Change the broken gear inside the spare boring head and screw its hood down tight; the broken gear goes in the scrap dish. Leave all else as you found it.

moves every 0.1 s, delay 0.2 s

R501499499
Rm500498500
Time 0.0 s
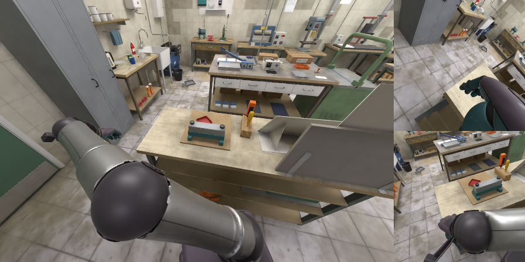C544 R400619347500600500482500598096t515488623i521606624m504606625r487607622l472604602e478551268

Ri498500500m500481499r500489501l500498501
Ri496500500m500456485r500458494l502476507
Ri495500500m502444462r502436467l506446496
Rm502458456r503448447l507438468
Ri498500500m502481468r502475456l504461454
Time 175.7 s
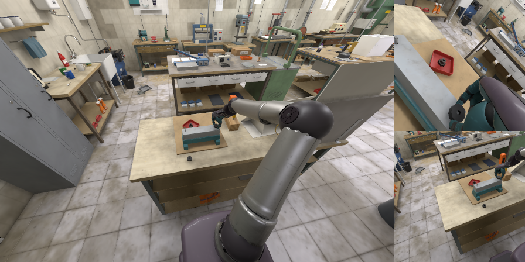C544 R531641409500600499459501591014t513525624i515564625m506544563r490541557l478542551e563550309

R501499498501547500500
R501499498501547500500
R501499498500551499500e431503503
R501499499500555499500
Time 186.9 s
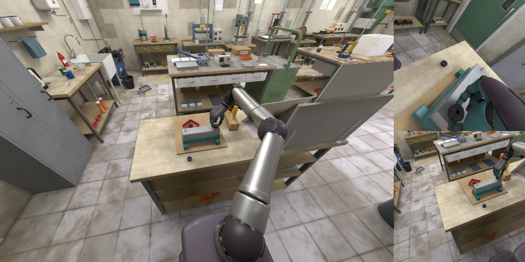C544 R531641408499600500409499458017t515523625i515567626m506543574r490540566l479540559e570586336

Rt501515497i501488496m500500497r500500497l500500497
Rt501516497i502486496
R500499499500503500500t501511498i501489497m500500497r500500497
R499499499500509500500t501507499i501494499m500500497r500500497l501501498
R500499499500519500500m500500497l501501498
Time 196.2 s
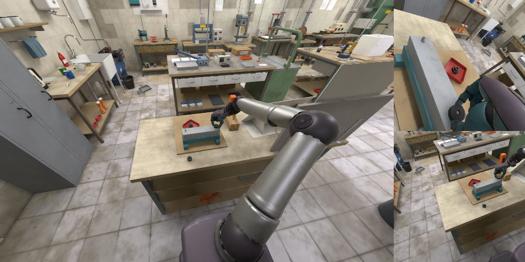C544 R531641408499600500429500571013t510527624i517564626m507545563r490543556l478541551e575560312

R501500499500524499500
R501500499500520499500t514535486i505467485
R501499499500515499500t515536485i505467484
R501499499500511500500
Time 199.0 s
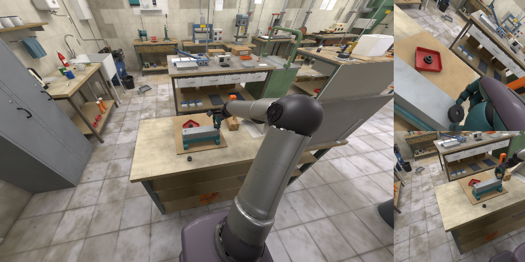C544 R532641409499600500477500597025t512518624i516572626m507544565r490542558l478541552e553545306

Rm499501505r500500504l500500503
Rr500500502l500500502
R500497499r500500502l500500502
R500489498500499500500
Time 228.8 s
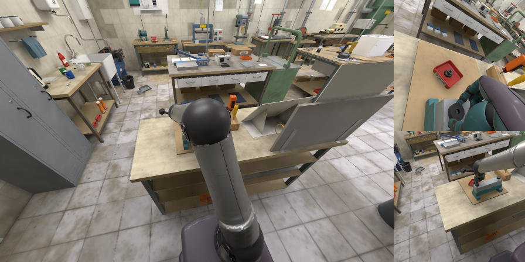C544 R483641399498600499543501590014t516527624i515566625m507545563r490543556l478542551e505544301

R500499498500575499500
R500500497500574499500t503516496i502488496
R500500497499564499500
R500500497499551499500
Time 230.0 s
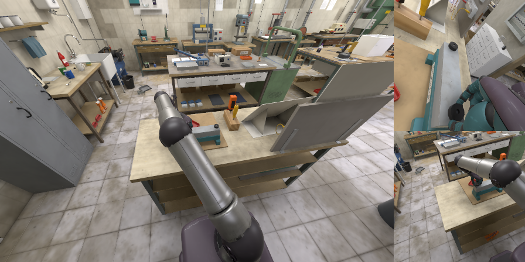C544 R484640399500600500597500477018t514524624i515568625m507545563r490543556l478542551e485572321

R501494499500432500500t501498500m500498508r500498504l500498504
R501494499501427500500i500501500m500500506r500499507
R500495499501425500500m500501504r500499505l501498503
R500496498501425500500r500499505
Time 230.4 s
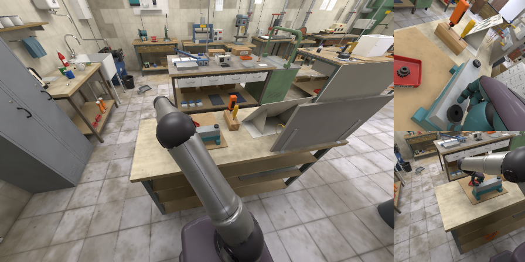C544 R484639399499600499593501538025t515519624i515574625m507543570r490541560l478540555e488559310

R500497498501428500500m499500502r500500502l501499503
R499497498501432500500r500500501
R500497498501438500500
R500497499502445500500l500501501
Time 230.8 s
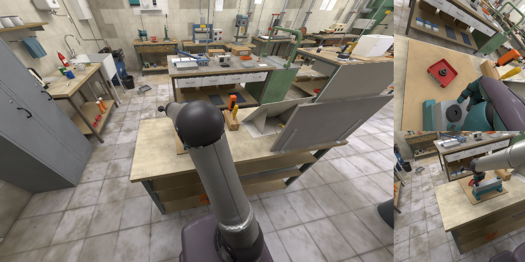C544 R483639399500600498536502593025t515519624i515574625m506544574r490540566l479538558e502545300

R501497500502450501500
R501497500501453501500
R502498500501452501500l500500501
R501497500501451502500
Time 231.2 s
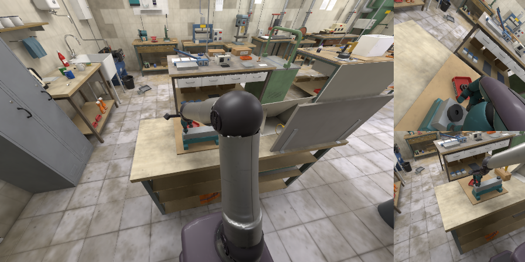C544 R483639399501600499475501597025t515519624i515574625m506543574r490540566l479539559e520541303

R501498500500448502500e578534540
R501497500500441502500
R502498500500434502500
R503498501500428503500
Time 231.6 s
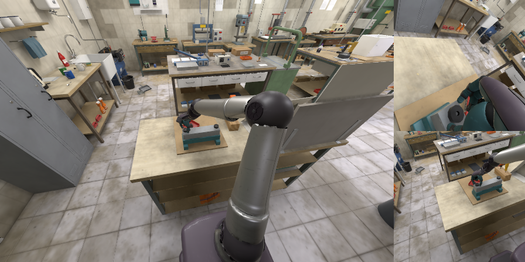C544 R482639398502600499428502569025t515519624i515574625m506543574r490540566l479539560e542547312

R503500501499426502500
R503502500499425502500
R503504499499428501500
R503505498499439501500
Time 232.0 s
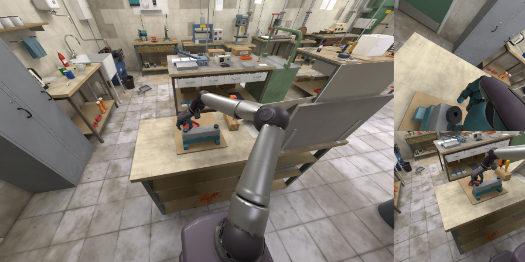C544 R482639399501600501400501497025t515519624i515574625m506543574r490540566l479539560e558566329

R502505498498453500500t500505500i500495500
R502503498498469500500
R502502498499482500500t500505500
R502501498499491500500t500505500i500495500
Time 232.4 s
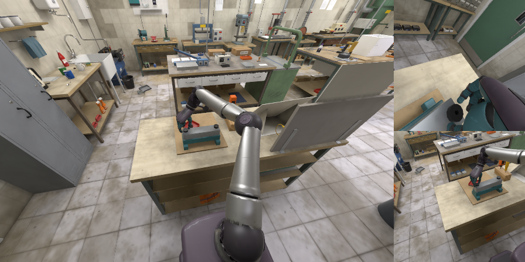C544 R482640398500600501422500437022t515521624i515572625m506543574r490540566l479539560e549582342

Rt500499500
Ri500495500
Ri500495500
Ri500495500
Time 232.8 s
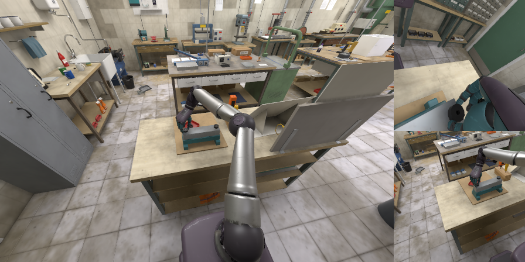C544 R483641398500600500430500429018t515523625i515568625m506543574r490540566l479539560e544586345

Rt500506499i500496499
R501499500500502500500t501511498i501492497m500500497r500500497l501501498
R501499500500505500500t500512498i501491497
R501499499500513500500m501500497r500500497l501501497
R501499499500523500500t500506499i501493499m500500497r500500497l500500497
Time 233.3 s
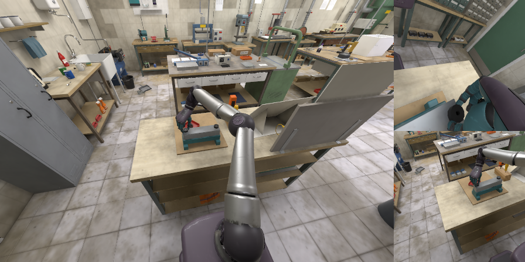C544 R483641398500600500430500429016t515523624i515565625m506543574r490540565l479539559e544586345

R500499499501538500500m500500497r500500497
R500499500501554500500m500500497r500500497l500500498
R501499500501566500500t502508499i501492498m500500497r500501497l500501498
R501499500500572501500t502510498i501491497m500500497l500501498
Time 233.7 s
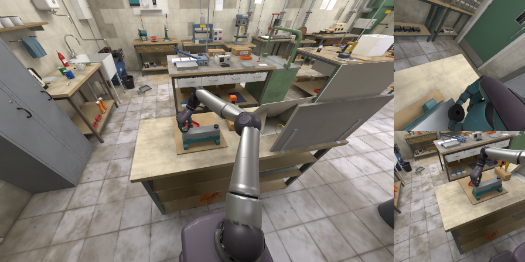C544 R483641398500600500416500446015t514524624i516565626m506544570r490540561l479540556e550582342

R501499499500575501500t502511498i501490497m500500497r500501498l500501498
R501500499500575501500t502513497i501489496m500500497r500501498l500501498
R502500499501569501500t503514497i501487496
R502500499502560501500t504515497m500501498r499501498l500501498
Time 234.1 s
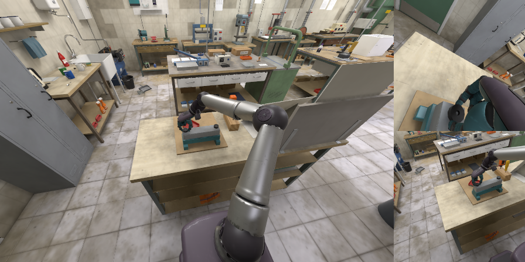C544 R482641399501600499402501518015t514524624i516565625m506544566r490541558l478541553e557564328

R502500499502553501500t505514497
R502499499501549500500m500501499r499501499e431473464
R502499498501547500500e434482469
R502499498501546500500
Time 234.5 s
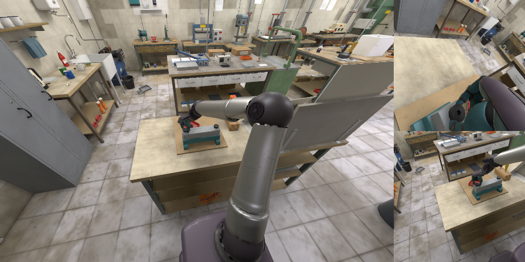C544 R482641399500600499437501578014t513525624i515565625m506544563r490542556l478542551e541547313

R501499498501547500500
R501499498500552499500
R501499499500557499500
R501499499501564498500e438519496
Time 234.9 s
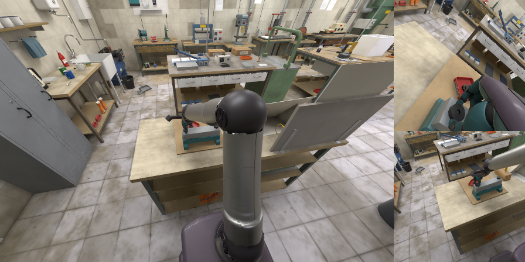C544 R483641399499600499485501599014t515526624i515566625m506545563r489543556l478542551e520542304

R501499499501569498500
R501499498501573498500
R501499498500575498500
R501499497500575498500
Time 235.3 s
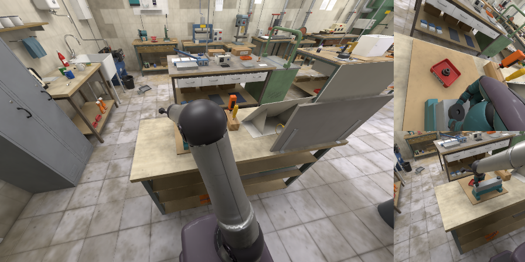C544 R483641399498600499549501587014t515526624i515566625m506545563r489543556l478542551e501546302

R500499497499574499500
R500499497499565499500
R499499497499553499500
R499499497499536499500
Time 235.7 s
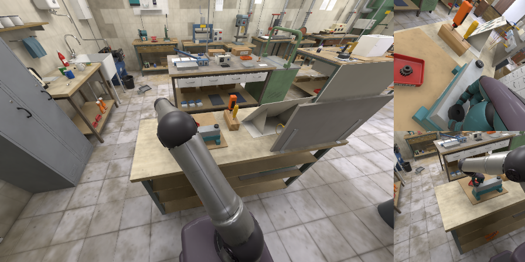C544 R484641399499600501598501522015t515525624i515565625m506545563r489543556l478542551e488560311

R500499498499523500500t502512497i502488497
R500499498499510500500t501505499i501495499
R500499498499500500500t500499500i500501500
R500498498500488500500t500497500i500503500
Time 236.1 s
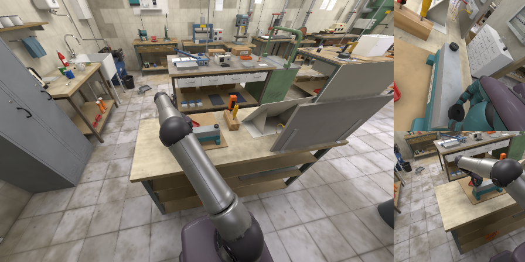C544 R484641399500600501596500473015t515525624i515565625m506545563r489543556l478542551e485572321

R500496498500477500500t500495500i500504500
R501495499500460500500t500493500i500507500m500499504r500500503l500499503
R501494500500444500500t500496500i500506500m500499506r500499504
R501494500500433500500t500499500m500500507r500498507l501498506
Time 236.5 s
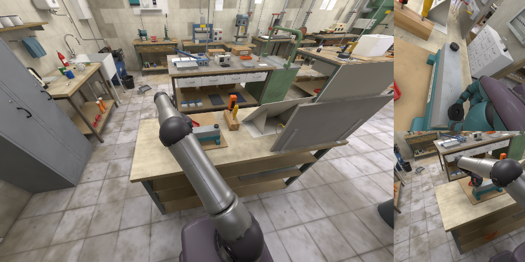C544 R484641399500600500598500480019t515522624i515569625m506545563r489543556l478542551e485570319

R501494499500427500500i500501500m500500506l501499503
R500495499500425500500m500500505r500501504e543452465
R500496498501425500500m500499504r500500502l500500502e552458473
R500496498501428500500r500500502
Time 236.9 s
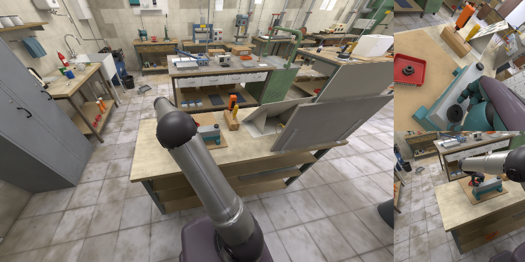C544 R484639399500600500589501545025t515519624i515574626m506544570r490541562l478540556e490555307

R500497498501432500500m500500501
R500497498501437500500l500500501
R501497499502444501500r500499501l501500501
R501497500502449501500
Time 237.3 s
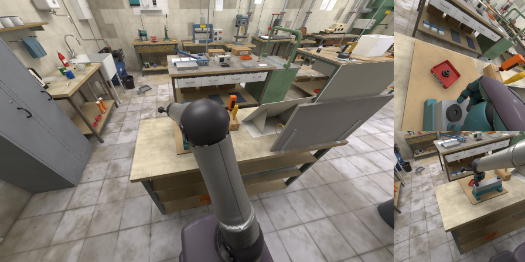C544 R483639399500600498529502596025t515519624i515574626m506543574r490541565l478540558e506544300

R501497500502453501500
R501498500501453501500l500499501
R502498501500452501500
R502498500500449502500
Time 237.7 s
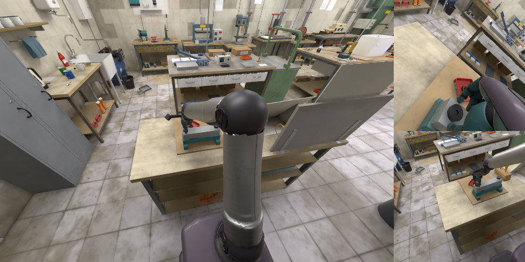C544 R483639399501600499469501595025t515519624i515574626m506543574r490540566l479540559e525542304

R502497501500441502500
R502497500500434503500
R502498501500428503500
R503500500500426502500
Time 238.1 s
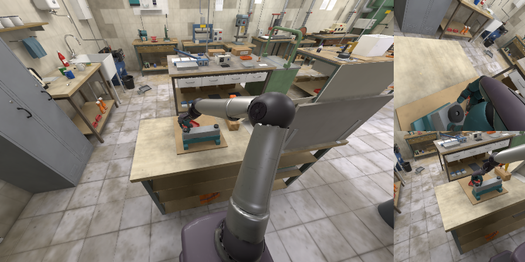C544 R482639398502600499423502564025t515519624i515574626m506543574r490540566l478539560e547550316

R503502500499425502500
R503504499499428501500
R503506498498438501500
R502506498498452500500t500505500i500495500
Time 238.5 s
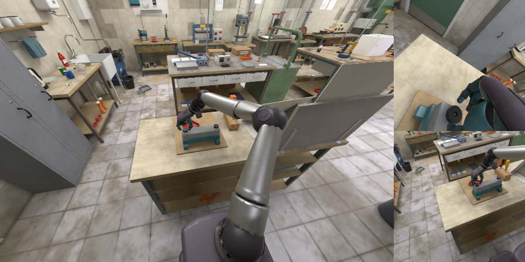C544 R482639399501600501401501489025t515519624i515574626m506543574r490540566l478539560e557571333

R502504498499468500500
R502501498499480500500t500505500i500495500
Rt500499500i500494500
hold
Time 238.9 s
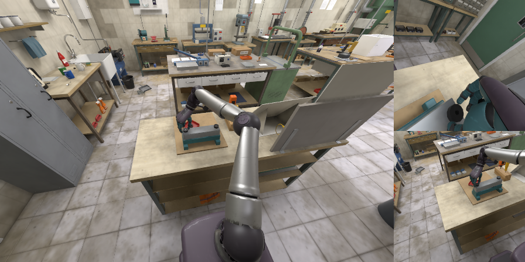C544 R482641398500600501424500435020t515522624i515571626m506543574r490540566l478539560e547584343

Ri500494500
R501500499t500503499i500497499
Rt501508499i501493498m500500498r500501498l501500499
Rm500500497r500500497l501500497
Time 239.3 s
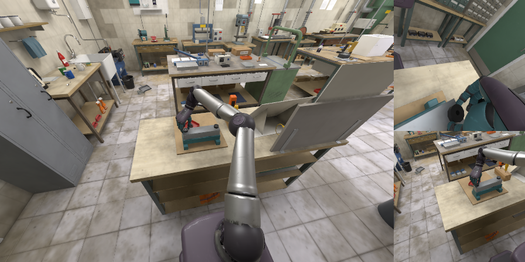C544 R483641398500600500430500429019t515521624i515566626m506543574r490540566l478539560e544586345

Rt500507499m500500497
Rm500500497r500500497l501500497
R501500499500503500500i500493498m500500497r500500497l501501497
R500499499500508500500m500500497e508500499
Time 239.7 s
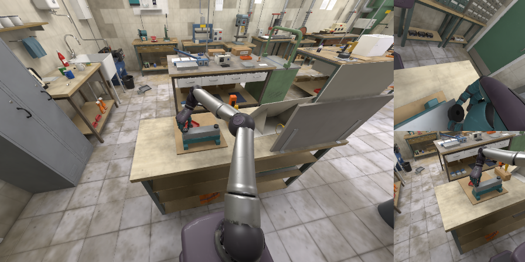C544 R483641398500600500430500429016t515523624i516566625m507544571r490540563l479539557e544586345

R500499499500517500500t501507499i501493498m500500497r500500497l500500498
R500499500500528500500m500500497l500501498
R501499500500545500500
R501499500500559500500m500501498r500501498
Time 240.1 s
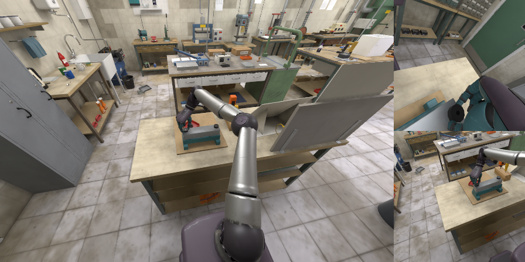C544 R483641398500600500423500437016t515523624i515565625m507544567r490540560l479540554e546585344

R501499499501569500500
R501500499501573501500t501508499i501491498m500501498l500501499
R501500499501575501500t501510498i501490497r500501499
R501501499501573501500t501512497i501488497m500500498r500501499l500501499
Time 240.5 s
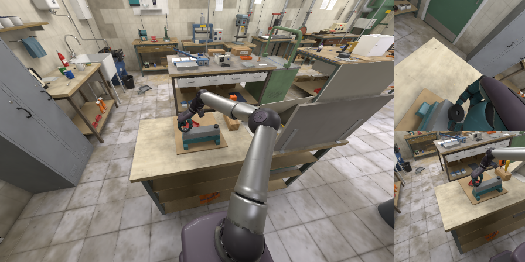C544 R482641399501600500400501495017t515523624i516566625m507545565r490541558l479541553e557573335

R502500499501566501500t502513497i501487496r500501499
R502500499501558501500t503514497i502486496r500501499l500500499
R502500499501551501500
R502499499501548500500i502487496r499501499e431475466
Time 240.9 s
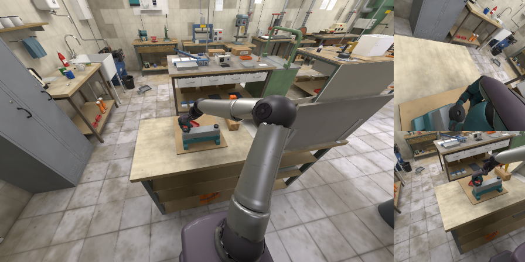C544 R482641399501600499426501567016t514524624i515565625m507545563r490542557l478542552e550552318

R502499498501546500500
R502499498501546500500e436491475
R501499499501549500500
R501499499501554499500
